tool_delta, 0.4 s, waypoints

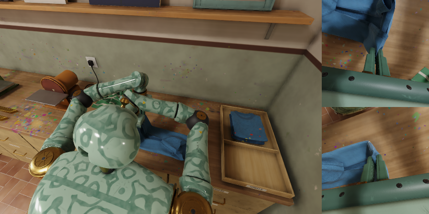R -148 609 476, -8 100 2, -94 -8 33, 7. L -112 603 598, -1 100 -9, -96 2 30, 5. Base. Camera 738, -1 68 73, 100 1 0

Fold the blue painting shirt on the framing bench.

R499444476494501503501 L504444482502499500498 B500500500
